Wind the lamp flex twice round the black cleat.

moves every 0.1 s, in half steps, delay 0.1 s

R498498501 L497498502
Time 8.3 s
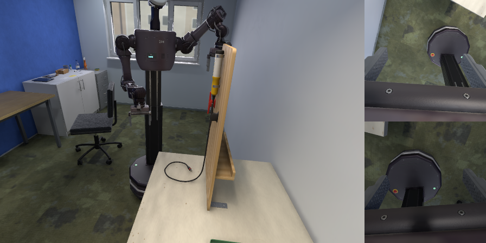C526 R438647526500600500403500475110e401603607 L555557545500600500403500476110e558475620

B501498502
B502493509
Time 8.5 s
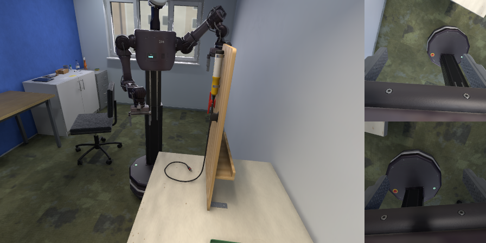C526 R438647526500600500403500475110e401603607 L555557545499600500403499475110e558475620

B504486518
B507479527
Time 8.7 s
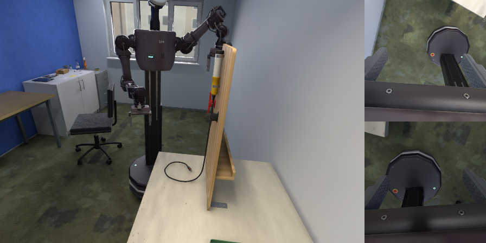C526 R439646525500600500404500473110e400603606 L555557546499600500404499474110e557475620

B510472535
B512465543
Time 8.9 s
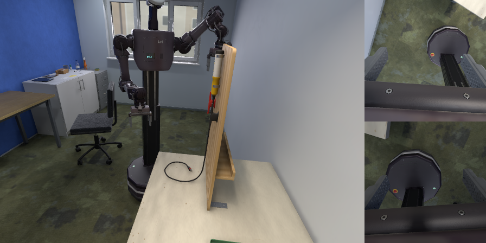C526 R439646522500600500405500469110e397603602 L554557548499600500405499469110e553475622

B514460551
B517455558
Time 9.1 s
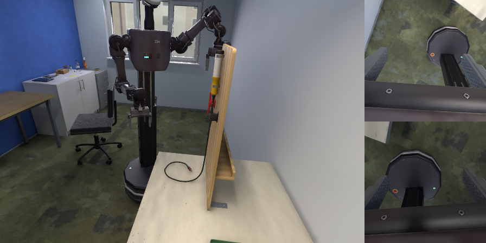C526 R440647517500600500407500463110e393603594 L553557551499600500407500463110e547475625

B519451563
R498500501 B520447568
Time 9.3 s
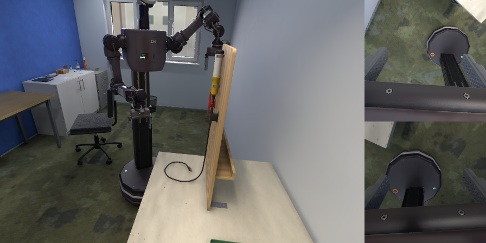C526 R442646510500600500411500454110e388603584 L551557555499600500411500454110e539475628

B522443573
B523440577
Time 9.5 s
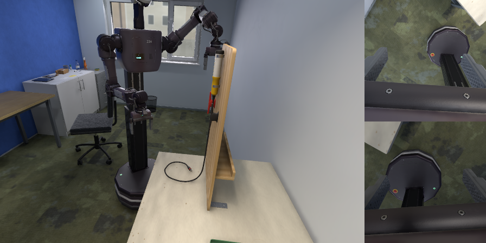C526 R444647505500600500415500447110e384603571 L550557558499600500415499447110e530475630

B524439579
B525438580
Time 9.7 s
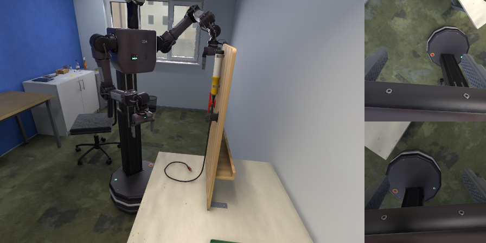C526 R449647496500600500424500435110e380603556 L545557564499600500424499435110e518475632

B525438581
B524438580
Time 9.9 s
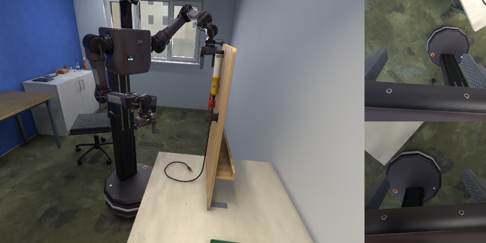C526 R454647489500600500432500426110e379603540 L541557568500600500432500426110e506475632

B524439579
B523441576
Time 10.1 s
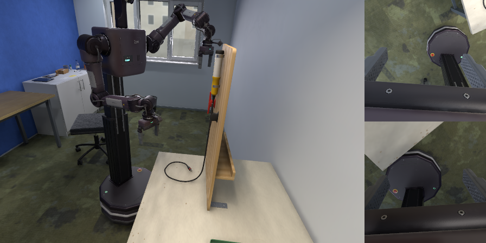C526 R460647482500600500442500419110e379603524 L538557571499600500442499419110e494475631

B522444573
B520447568
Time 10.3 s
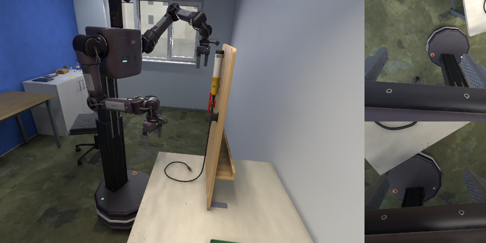C526 R467647477500600500452500412110e381603509 L533557574500600500452500412110e483475629

B518451563
B516456556
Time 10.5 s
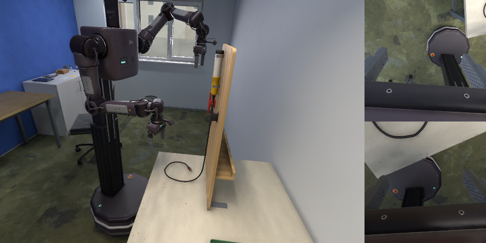C526 R473647473500600500461500408110e385603495 L529557576500600500461500408110e473475626

B514462549
B512467542
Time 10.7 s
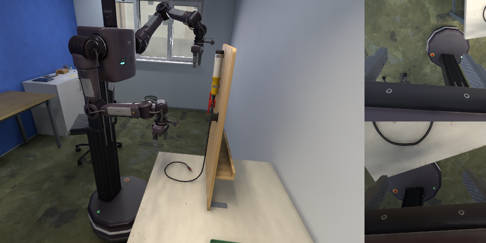C526 R478647470500600500469500405110e389603484 L525557578500600500469500405110e465475622

B509473535
B507480526
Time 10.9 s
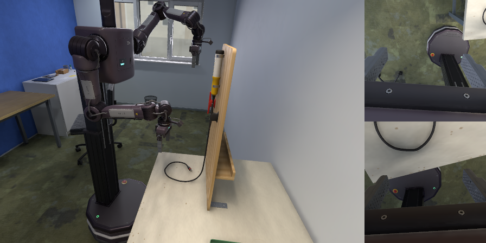C526 R482647468500600500475500403110e392603476 L523557579500600500475500403110e459475619

B504487517
B502494508
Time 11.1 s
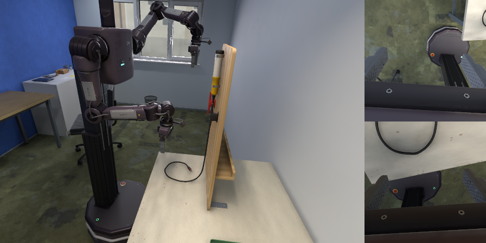C526 R485647467500600500478500402110e395603472 L521557579500600500478500402110e456475617

hold
hold
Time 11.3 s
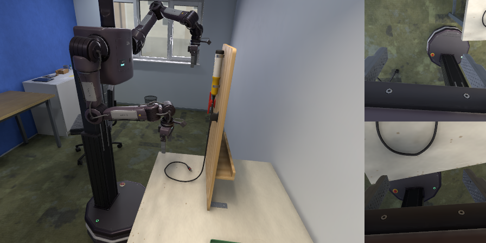C526 R485647467500600500479500402110e396603470 L521557579500600500479500402110e454475616

hold
hold
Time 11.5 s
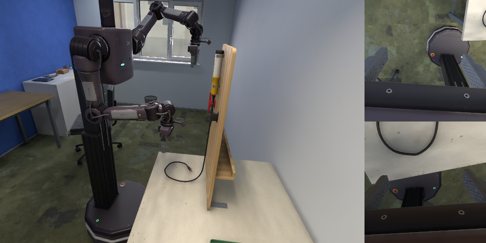C526 R485647468500600500479500402110e396603470 L521557580500600500479499402110e454475617

hold
hold
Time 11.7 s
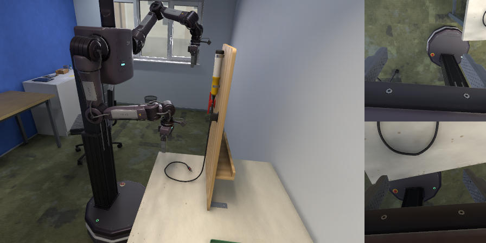C526 R485647468500600500479500402110e396603470 L521557581500600499479499402110e455475617

hold
hold
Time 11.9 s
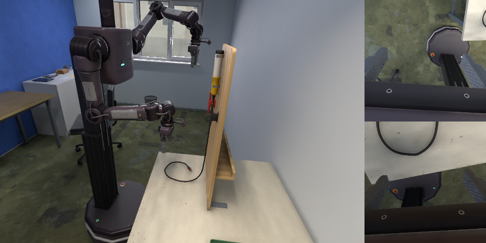C526 R485647467500600500479500402110e396603470 L521557580500600500479500402110e455475616

hold
R507510489498500485460
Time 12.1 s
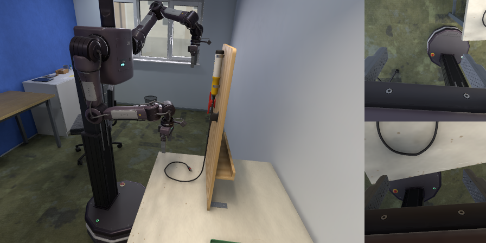C526 R485647467500600500479500402110e396603470 L521557580500600500479500402110e455475616

R517522478496498472460
R519524473495496468460
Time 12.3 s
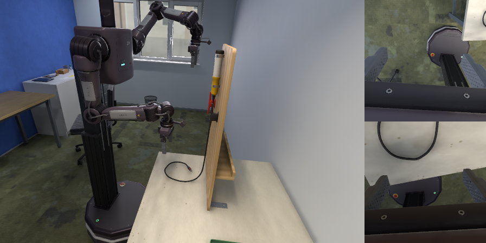C526 R487648466507600498479500402110e394603469 L521557580500600500479499402110e455475616

R520522475494498466500
R521522476496498465500
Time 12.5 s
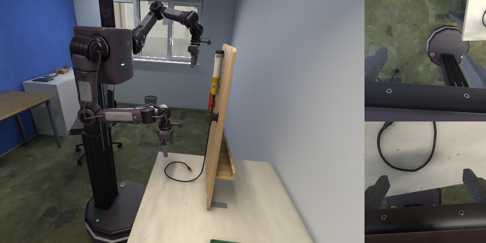C526 R489651463519598496480500402105e390603464 L521557580500600500479500402110e455475616

R521522476496496465460
R521522476494496466460
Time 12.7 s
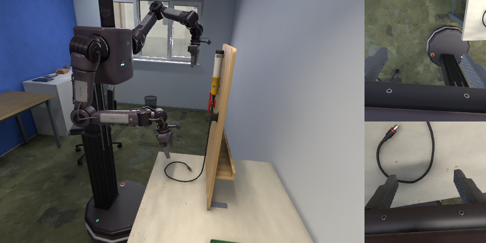C526 R492654461531595495481501402076e386602457 L521557580500600500479500402110e455475616

R519522477494498466466
R519520477496498465500
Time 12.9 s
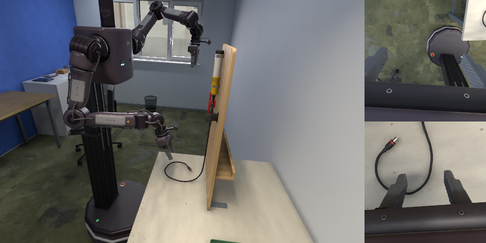C526 R494656458543590493483500401047e383600448 L521557580500600500479500402110e455475616

R520520475496498465500
R518520476494498466500
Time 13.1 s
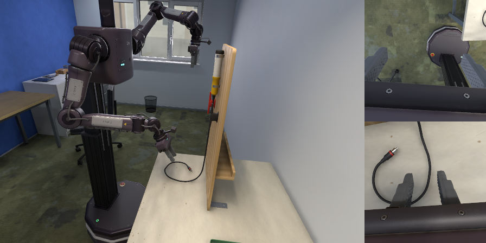C526 R497658456554584492484501401035e380597442 L521557580500600500479500402110e455475616

R519520477494498466500
R519518477494496466500
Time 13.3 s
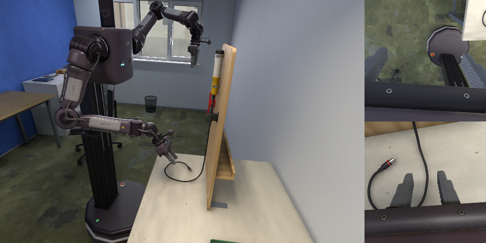C526 R499661453564576490484501401035e379596438 L521557580500600500479500402110e455475616

R517516478495496468500
R508510486497498479500
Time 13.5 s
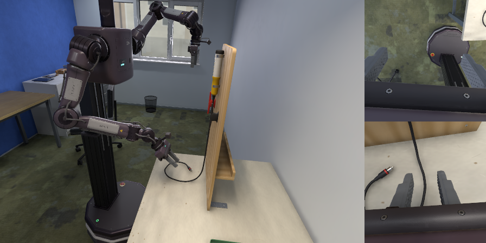C526 R501663451573568490486500401035e378595437 L521557580500600500479500402110e455475616

hold
hold
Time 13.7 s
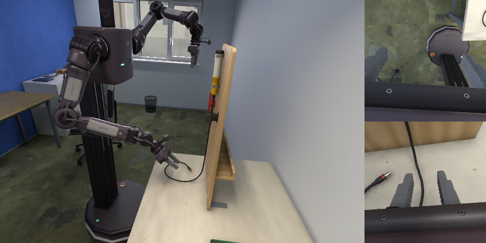C526 R502664450577563490487500401035e378595438 L521557580500600500479500402110e455475616

hold
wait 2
R497498499
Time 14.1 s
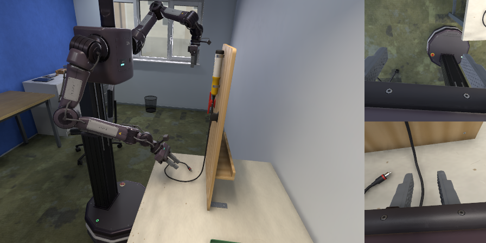C526 R502664450577563490487500401035e378595438 L521557580500600500479500402110e455475616

hold
R496498498
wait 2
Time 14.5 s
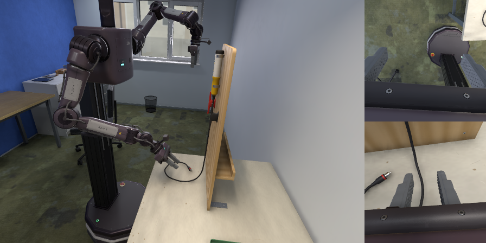C526 R502663450577563490487500401035e378595438 L521557580500600500479500402110e455475616

R513510506499500498500
R530522512499498494500
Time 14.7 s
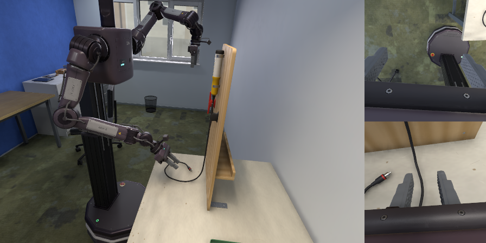C526 R502663450577563490487500401035e377595437 L521557580500600500479500402110e455475616

R548534516499496491500
R560542516499494491500
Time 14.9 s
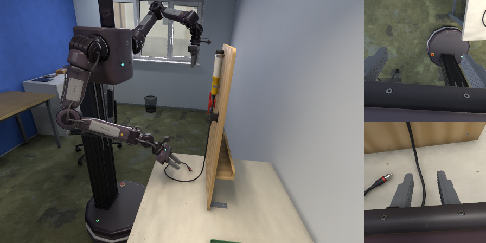C526 R505666451578561490487500401035e381597440 L521557580500600500479500402110e455475616

R565546516500496493500
R564546511499498494500
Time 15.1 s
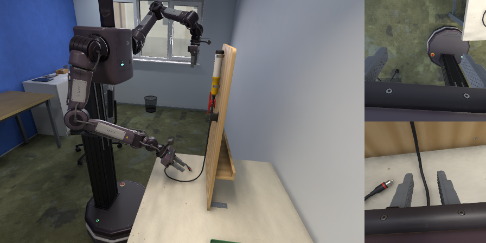C526 R512671452581558491489500401035e388599443 L521557580500600500479500402110e455475616

R564546507
R563542501
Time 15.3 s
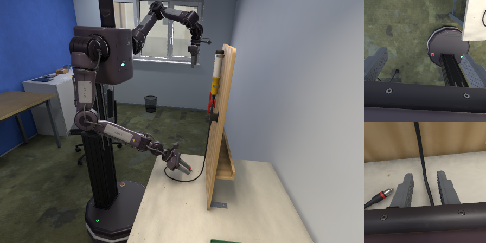C526 R518675453582557492490500401035e397601447 L521557580500600500479500402110e455475616

R549532497
R535524496
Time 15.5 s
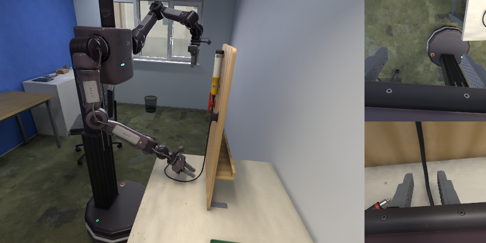C526 R527681454583556492490499400035e407601450 L521557580500600500479500402110e455475616

R523518496
R516510495
